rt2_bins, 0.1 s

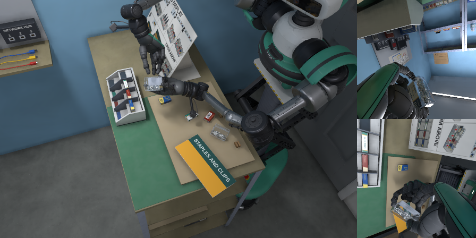R 569 -83 1122, 13 78 -61, -66 -39 -65, 35, tips 15 22 124, 24 72 125, 6 72 125, -10 40 66, -22 39 60. L 570 -48 1079, 59 19 78, -73 54 42, 42, tips 15 -9 124, 15 -86 125, 7 -45 63, -10 -42 56, -22 -41 51. Base. Camera 756 674 1926, -21 -53 -82, -94 34 3

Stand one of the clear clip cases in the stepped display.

0 128 132 125 128 128 128 161 128 128 128 128 128 128 128 128 128 128 128 128 128 128 128 128 128 128 128 128 128 183 128 128 128 128 128 128 128 128 128 128 128 128 128 128 128 128 128 128
